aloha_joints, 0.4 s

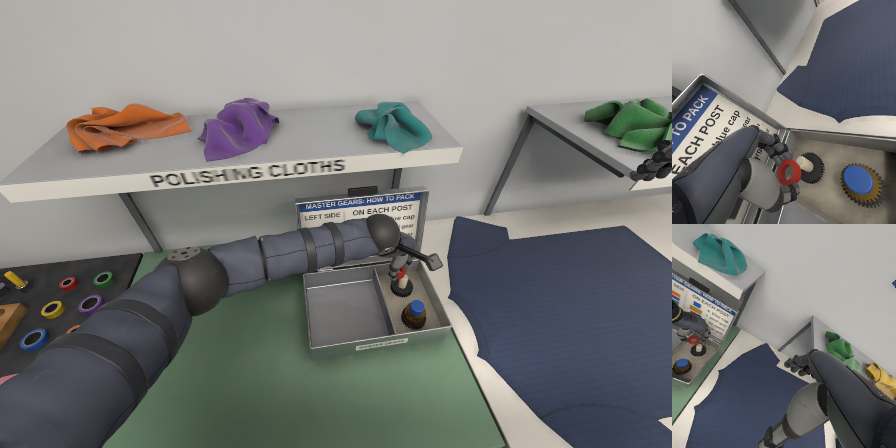R joints 27 89 9 114 89 -89 23, 428 -435 448, 0 0 -100, 100 0 0, 96, tips 15 -12 123, 21 106 124, 4 106 125, -13 107 122, -28 104 102. L joints 69 -1 -87 67 46 -54 41, 583 -152 109, -1 0 -100, -81 59 1, 30, tips 16 -23 124, 24 -68 125, 6 -68 125, -10 -43 56, -22 -42 51. Torso joints 762. Head 0 43. Camera 133 0 678, 73 0 -68, 0 -100 0
[1.196, -0.013, -1.524, 1.172, 0.802, -0.950, 0.714, 0.31, 0.016, -0.023, 0.124, 0.024, -0.068, 0.125, 0.006, -0.068, 0.125, -0.010, -0.043, 0.056, -0.022, -0.042, 0.051, 0.469, 1.560, 0.160, 1.982, 1.554, -1.560, 0.410, 1.00, 0.015, -0.012, 0.123, 0.021, 0.106, 0.124, 0.004, 0.106, 0.125, -0.013, 0.107, 0.122, -0.028, 0.104, 0.102, 0.762, 0.000, 0.750]

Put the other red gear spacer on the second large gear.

[1.177, -0.091, -1.526, 1.057, 0.790, -0.914, 0.694, 0.16, 0.017, -0.038, 0.121, 0.023, -0.059, 0.123, 0.006, -0.062, 0.123, -0.010, -0.043, 0.056, -0.022, -0.042, 0.050, 0.469, 1.559, 0.160, 1.982, 1.554, -1.561, 0.410, 1.00, 0.015, -0.012, 0.123, 0.021, 0.106, 0.124, 0.004, 0.106, 0.125, -0.013, 0.107, 0.122, -0.028, 0.104, 0.102, 0.762, 0.000, 0.750]
